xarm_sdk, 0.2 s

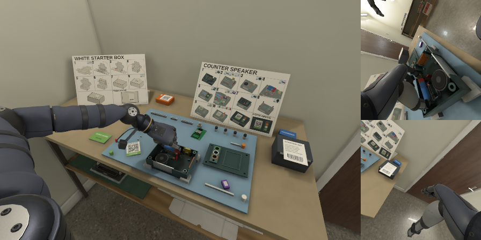R 500 -304 312, 0 0 -100, 100 0 0, 96, tips 15 -12 123, 21 106 124, 4 106 125, -13 107 122, -28 104 102. L 509 343 55, 43 -2 -90, -12 99 -8, 41, tips 15 -8 124, 15 -82 125, 6 -45 63, -10 -42 56, -22 -42 51. Base. Head 33 37. Camera 123 47 561, 67 43 -60, 54 -84 0
right.set_servo_cartesian([500.0, -304.5, 311.8, -180.0, 0.0, 90.0])
right.set_gripper_position(850)
right.move_thumb(14.9, -12.0, 123.1)
right.move_index(21.1, 105.6, 124.2)
right.move_middle(3.9, 106.3, 125.3)
right.move_ring(-12.5, 106.7, 121.6)
right.move_little(-28.1, 104.4, 102.2)
left.set_servo_cartesian([509.1, 343.3, 55.2, -174.7, 24.8, -170.6])
left.set_gripper_position(363)
left.move_thumb(14.9, -7.6, 124.4)
left.move_index(14.8, -82.2, 125.2)
left.move_middle(6.1, -45.1, 62.6)
left.move_ring(-10.1, -42.2, 56.1)
left.move_little(-22.1, -41.6, 50.7)
base.move(0.0, 0.0, 0.0)
head.move(33.0, 37.0)

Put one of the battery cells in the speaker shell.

right.set_servo_cartesian([500.1, -304.5, 311.8, -180.0, 0.0, 90.0])
left.set_servo_cartesian([509.1, 344.3, 51.0, -174.7, 24.9, -170.7])
left.set_gripper_position(230)
left.move_thumb(16.0, -23.1, 123.5)
left.move_index(16.0, -67.5, 123.5)
left.move_middle(6.1, -45.1, 62.5)
left.move_ring(-10.6, -41.7, 56.7)
left.move_little(-21.5, -41.8, 51.4)
head.move(32.8, 37.0)
